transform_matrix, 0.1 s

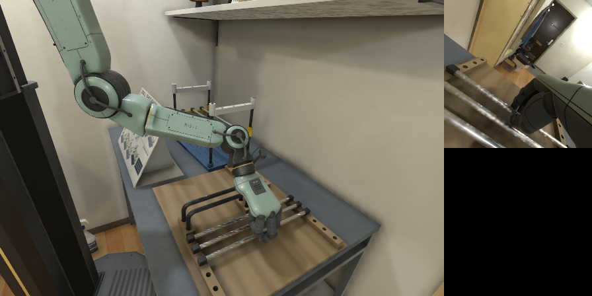R 550 -153 44, 3 -8 -100, 38 -92 9, 7, tips 20 42 148, 31 68 150, 8 69 149, -13 48 77. Base. Camera 365 -568 524, 13 88 -46, 99 -12 5
matrix: 0.924 0.380 0.032 0.550 0.382 -0.921 -0.080 -0.153 -0.001 0.087 -0.996 0.044; gripper: 0.007; thumb: 0.020 0.042 0.148; index: 0.031 0.068 0.150; middle: 0.008 0.069 0.149; ring: -0.013 0.048 0.077
base: 0.000 0.000 0.000

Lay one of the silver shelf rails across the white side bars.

matrix: 0.924 0.381 0.032 0.550 0.382 -0.921 -0.081 -0.153 -0.001 0.087 -0.996 0.046; gripper: 0.000; thumb: 0.022 0.059 0.143; index: 0.029 0.060 0.147; middle: 0.007 0.062 0.146; ring: -0.013 0.048 0.074
